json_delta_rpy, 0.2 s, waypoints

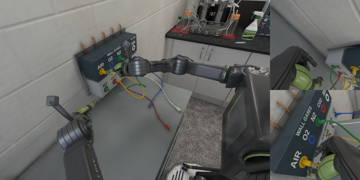R 664 -81 297, 89 24 -39, 12 -95 -30, 17, tips 15 25 124, 15 69 125, 6 43 74, -10 40 66, -21 39 60. L 611 148 283, 15 -95 -27, -75 -29 60, 17, tips 15 -24 124, 15 -69 125, 7 -43 74, -10 -40 66, -21 -39 59. Base. Camera 266 400 694, 35 -66 -66, -90 -44 -4

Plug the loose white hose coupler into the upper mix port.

{"right": {"position": {"x": -27.8, "y": -3.1, "z": 15.6}, "thumb": {"thumb_x": 0.1, "thumb_y": -0.4, "thumb_z": -0.2}, "index": {"index_x": -0.1, "index_y": -0.5, "index_z": -0.2}, "middle": {"middle_x": -0.1, "middle_y": -0.1, "middle_z": 0.2}, "ring": {"ring_x": 0.0, "ring_y": 0.2, "ring_z": -0.6}, "little": {"little_x": 0.3, "little_y": 0.0, "little_z": 0.2}}, "left": {"position": {"x": -0.3, "y": 0.0, "z": 0.2}, "thumb": {"thumb_x": 0.0, "thumb_y": 0.2, "thumb_z": -0.2}, "index": {"index_x": -0.5, "index_y": -0.1, "index_z": -0.1}, "middle": {"middle_x": 0.0, "middle_y": -0.2, "middle_z": -0.1}, "ring": {"ring_x": -0.2, "ring_y": -0.3, "ring_z": -0.5}, "little": {"little_x": 0.3, "little_y": 0.0, "little_z": 0.0}}, "base": {"forward": 0.1, "left": 0.0, "turn_left": 0.0}}
